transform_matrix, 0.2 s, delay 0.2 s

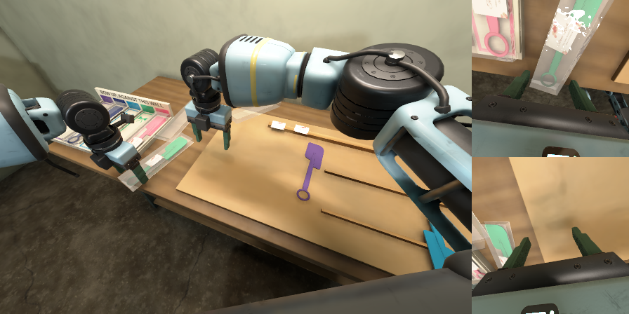R 607 5 72, 0 0 -100, -49 -87 0, 83. L 548 244 31, 0 0 -100, -55 -84 0, 78. Base. Head -8 49. Camera 218 -11 437, 65 -9 -75, -14 -99 0
right matrix: 0.874 -0.487 0.004 0.607 -0.487 -0.874 0.002 0.005 0.002 -0.004 -1.000 0.072; gripper: 0.083
left matrix: 0.838 -0.546 -0.002 0.548 -0.546 -0.838 -0.003 0.244 0.000 0.003 -1.000 0.031; gripper: 0.078
base: 0.000 0.000 0.000
head: -0.141 0.854

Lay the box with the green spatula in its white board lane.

right matrix: 0.874 -0.487 0.003 0.607 -0.487 -0.874 0.002 0.005 0.002 -0.004 -1.000 0.072
left matrix: 0.737 -0.676 0.007 0.552 -0.676 -0.737 0.004 0.243 0.002 -0.007 -1.000 0.014; gripper: 0.059
